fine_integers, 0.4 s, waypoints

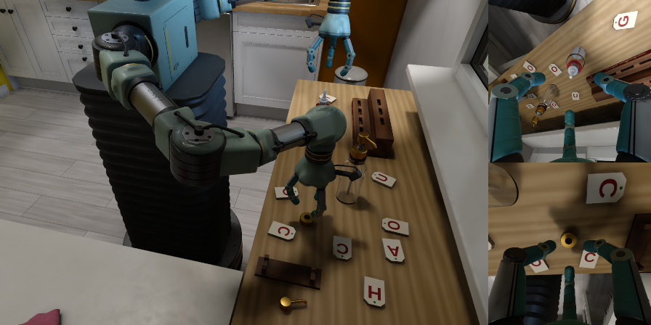R 532 -267 78, 0 0 -100, -53 -85 0, 50, tips 0 -33 147, 28 17 147, -29 17 147. L 528 101 280, -1 -20 -98, 3 98 -20, 85, tips 0 51 146, 44 -25 146, -44 -25 147. Base. Camera 513 -875 701, -19 74 -64, 97 24 0
53247,-26741,7821,-30172,8694,-18,4995,0,-3267,14695,2839,1685,14691,-2883,1651,14688,52806,10142,27951,-456,-31217,3180,8508,0,5057,14650,4382,-2509,14639,-4387,-2512,14693,0,0,0

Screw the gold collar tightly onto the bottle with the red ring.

53230,-26570,7841,-30162,8735,-25,5003,0,-3276,14693,2851,1685,14685,-2896,1649,14682,53258,14527,12632,-485,-29080,11554,8552,0,5054,14627,4434,-2525,14639,-4487,-2538,14647,7,20,2
